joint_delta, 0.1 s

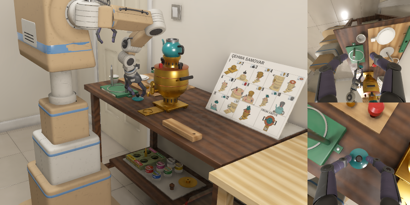R joints 86 7 -126 103 -40 -38 -122, 385 -55 816, 41 24 -88, 50 -87 0, 35, tips 0 -26 146, 0 26 147. L joints 119 46 -121 86 -72 32 -57, 428 340 1030, -2 -25 -97, 99 -12 1, 56, tips 0 37 146, 0 -36 147. Torso joints 538. Base. Camera -539 -1492 1392, 55 76 -34, 82 -58 1

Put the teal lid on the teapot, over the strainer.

R496500499498505497495501t500500500i500500500 L501500500500499501500501t500500500i500500500 B500500500
